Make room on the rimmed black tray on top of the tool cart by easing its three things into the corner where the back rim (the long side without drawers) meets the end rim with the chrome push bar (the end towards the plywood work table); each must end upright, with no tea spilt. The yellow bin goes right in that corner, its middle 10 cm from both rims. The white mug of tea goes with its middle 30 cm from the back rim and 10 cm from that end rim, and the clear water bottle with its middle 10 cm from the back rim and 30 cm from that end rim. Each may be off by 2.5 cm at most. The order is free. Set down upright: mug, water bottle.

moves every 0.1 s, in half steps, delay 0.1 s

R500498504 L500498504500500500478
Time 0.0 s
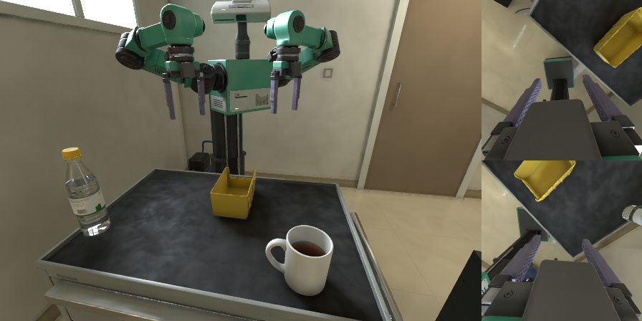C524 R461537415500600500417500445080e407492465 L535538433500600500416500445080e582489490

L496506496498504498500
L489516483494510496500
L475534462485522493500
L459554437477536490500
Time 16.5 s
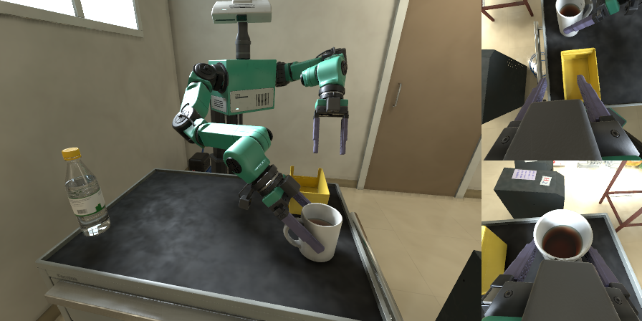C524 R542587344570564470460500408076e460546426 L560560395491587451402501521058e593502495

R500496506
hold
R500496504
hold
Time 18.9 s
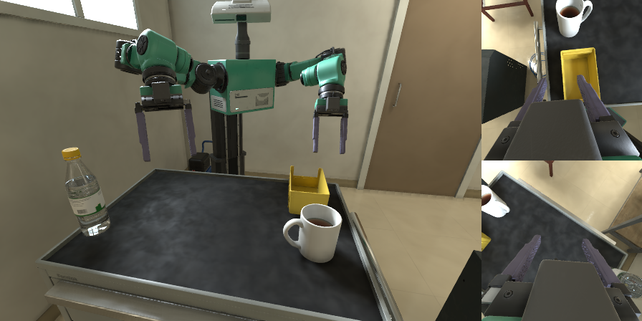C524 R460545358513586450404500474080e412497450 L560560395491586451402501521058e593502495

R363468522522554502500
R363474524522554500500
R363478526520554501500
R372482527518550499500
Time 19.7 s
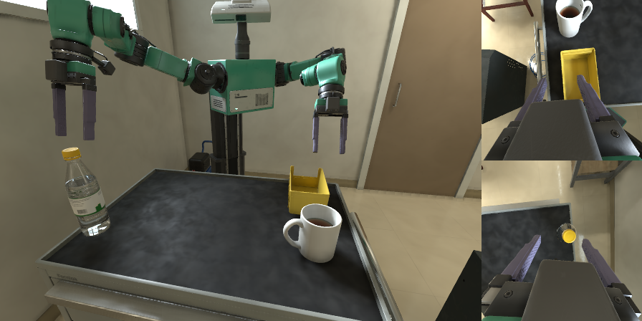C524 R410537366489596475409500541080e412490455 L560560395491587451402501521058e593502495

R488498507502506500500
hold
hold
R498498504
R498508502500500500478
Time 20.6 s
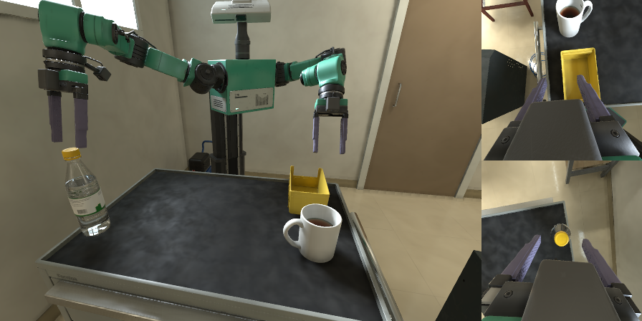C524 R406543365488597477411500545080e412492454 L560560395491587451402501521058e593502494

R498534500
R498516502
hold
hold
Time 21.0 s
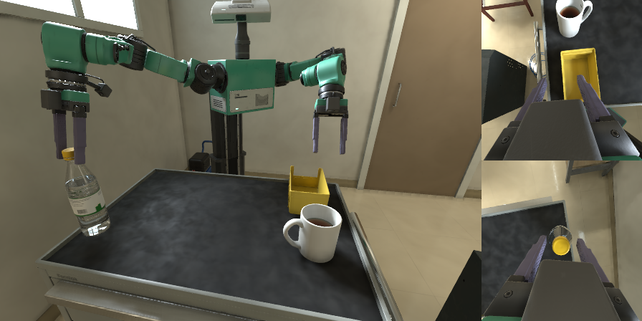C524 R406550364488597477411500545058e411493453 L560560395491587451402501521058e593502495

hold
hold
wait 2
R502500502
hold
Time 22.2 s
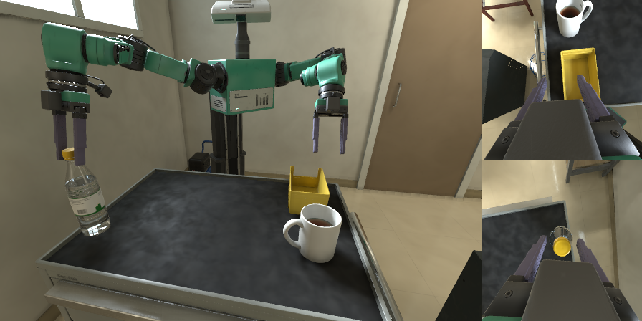C524 R406550364488597477411500545034e412494453 L560560395491587451402501521058e593502495

hold
hold
R502488504500500500495
R502476504500500500504
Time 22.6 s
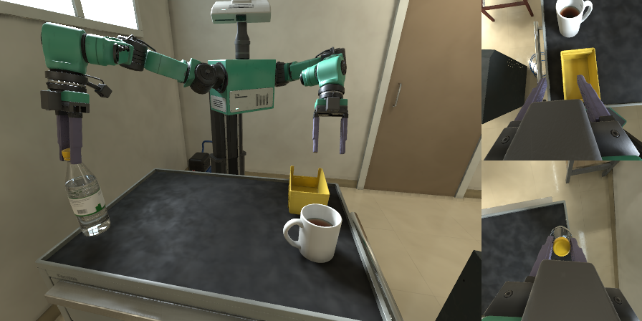C524 R406550364488597477411500545031e412494453 L560560395491587451402501521058e593502495

R500466504
R500464506
R500472506
hold
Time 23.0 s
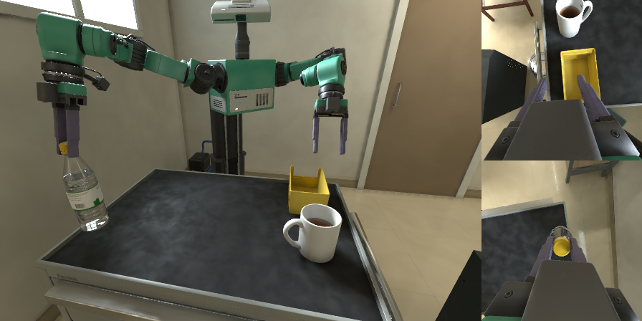C524 R406545364488597477411500545030e412493452 L560560395491587451402501521058e593502495

hold
hold
R511494509
R521494515498500500500
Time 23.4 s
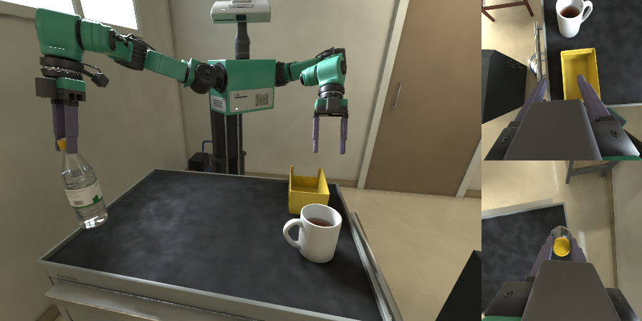C524 R406544364488597477411500545030e412493453 L560560395491587451402501521058e593502495

R540492521
R556492530
R573494537
R585496540e503480514
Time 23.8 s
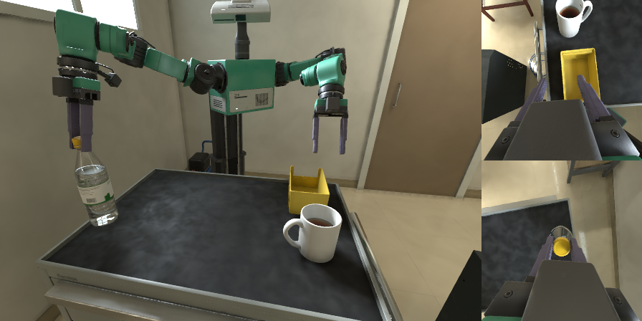C524 R415544368488596476411500545030e411490457 L560560395491587451402501521058e593502495

R589496542e505482510
R591496542e504488504
R591494542
R589494542
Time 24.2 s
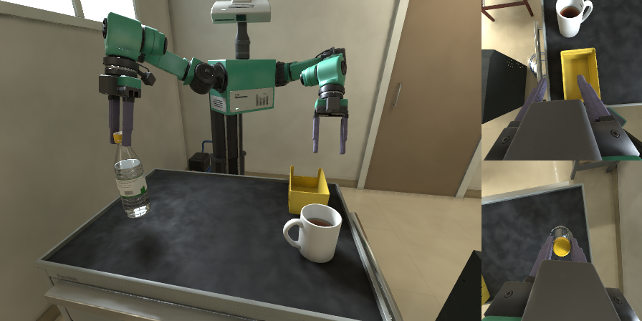C524 R435544376488596476411500545030e412486459 L560560395491587451402501521058e593502494

R589496542
R591496544
R591494542
R591494542e518500467
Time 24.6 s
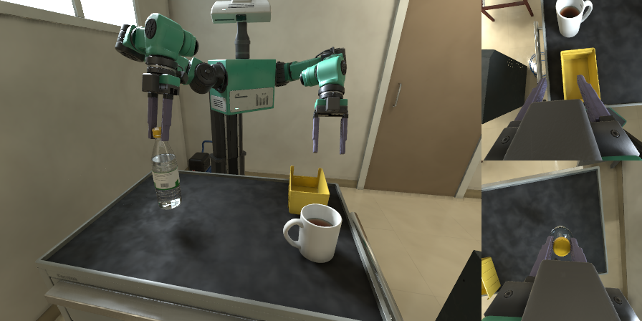C524 R454544384488596476411500545030e414486455 L560560395491587451402501521058e593502494

R591496542e526494464
R591496542e534486464
R591496542500500498500e542474467
R591494542e552460472
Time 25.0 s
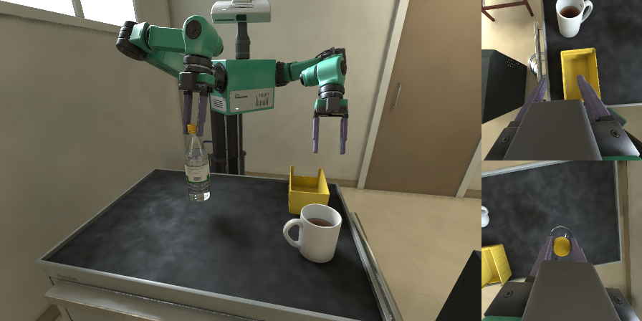C524 R471544391487596476411499545030e418484450 L560560395491587451402501521058e593502494

R589496542
R585498540
R575500535
R562502528e549484479
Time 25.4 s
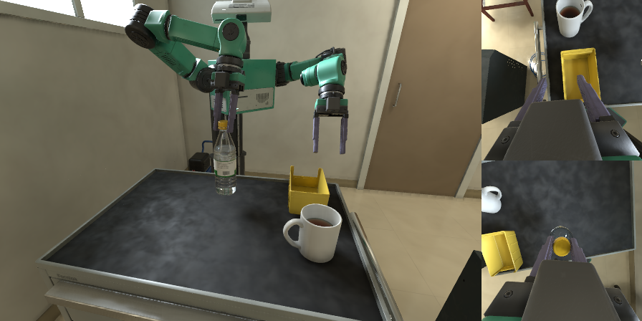C524 R492544400487596476411499545030e433473445 L560560395491587451402501521058e593502494

R539514517e528506474
R517524509e513512479
R504520504e507508487
R498512504
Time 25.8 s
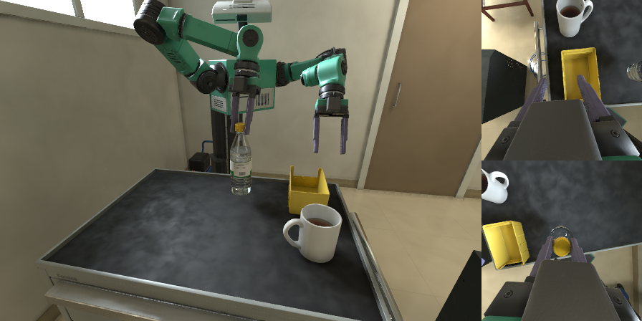C524 R499548403488596476411500545030e437474441 L560560395491587451402501521058e593502494

R500502504
hold
hold
hold
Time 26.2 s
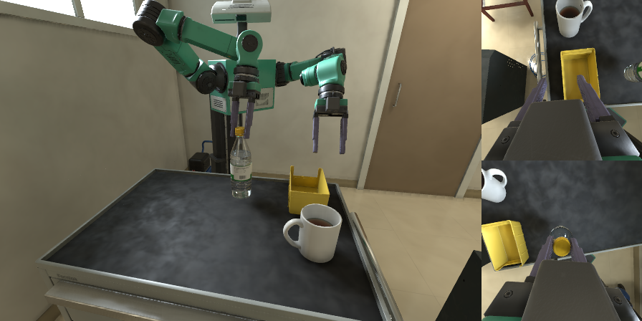C524 R499550403488596477411500545030e437475441 L560560395491587451402501521058e593502494

hold
R498498502500500500527
hold
hold
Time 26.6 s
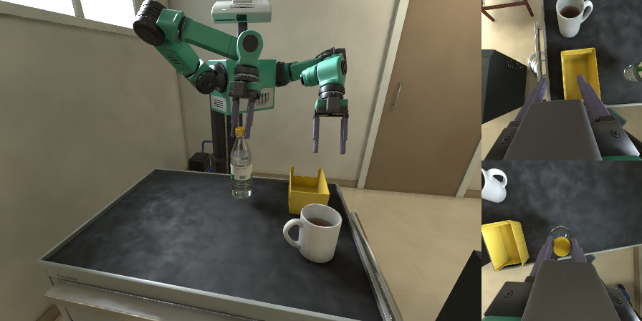C524 R499550403488597477411500545030e437475441 L560560395491587451402501521058e593502494

hold
hold
hold
R500492504
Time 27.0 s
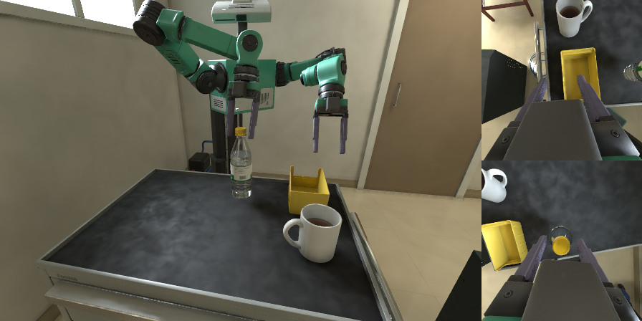C524 R499550403488597477411500545057e437475441 L560560395491586451402501521058e593502494

R500480506
R503460510
R505434512
R505416512
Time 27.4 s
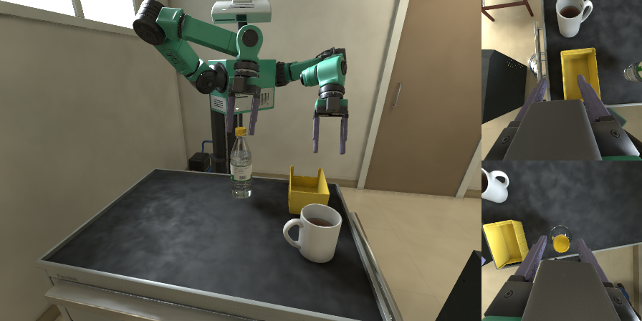C524 R499544404488597477411500545057e436473443 L560560395491587451402501521058e593502494

R503406510
R503412510
R505428512
R505456510
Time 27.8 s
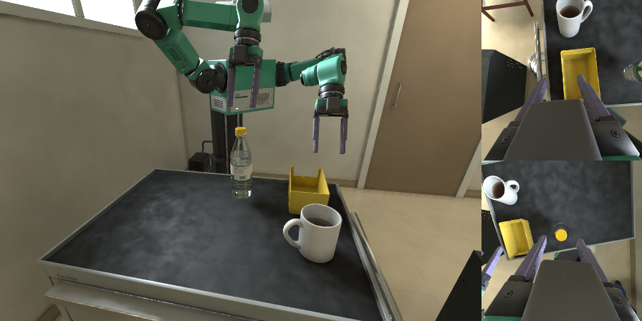C524 R500527405488597476411500545057e437470446 L560560395491586451402501521058e593502494

R503492508e503504492
R500510504e499510486
Re501506492
hold
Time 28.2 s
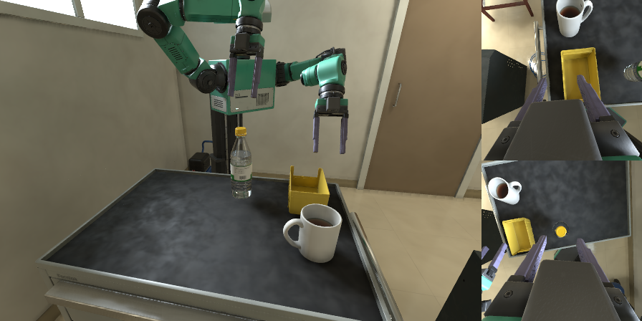C524 R501523406488596477411500545057e438470446 L560560395491587451402501521058e593502494

hold
hold
hold
hold
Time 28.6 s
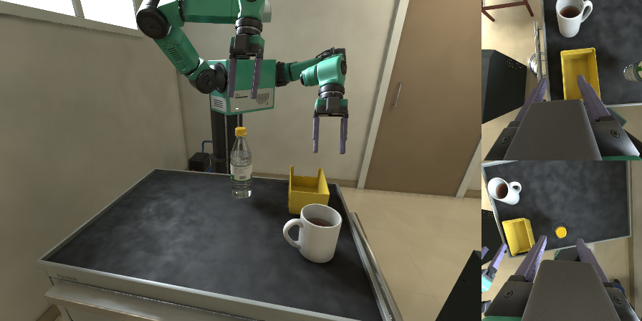C524 R500523406488596477411500545057e437470446 L560560395491586451402501521058e593502494

hold
hold
hold
hold
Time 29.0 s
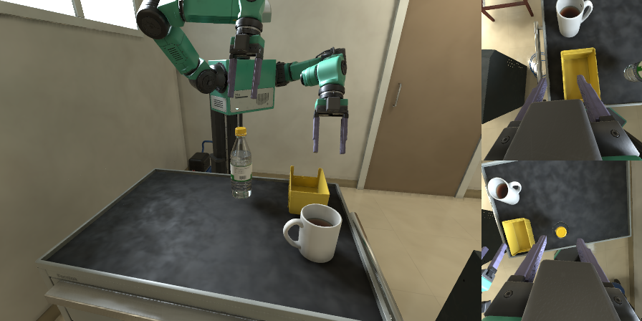C524 R500523406488597477411500545057e437470446 L560560395491587451402501521058e593502494

hold
hold
hold
hold
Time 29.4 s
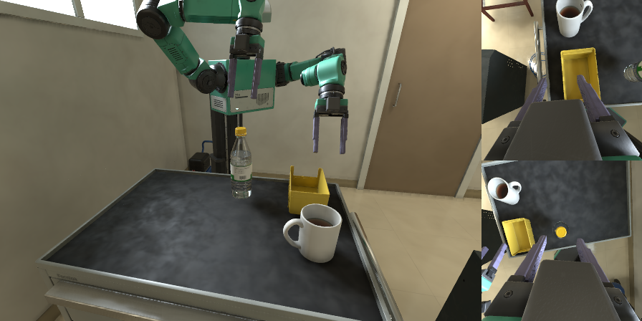C524 R500523406488597477411500545057e437470446 L560560395491587451402501521058e593502494

done
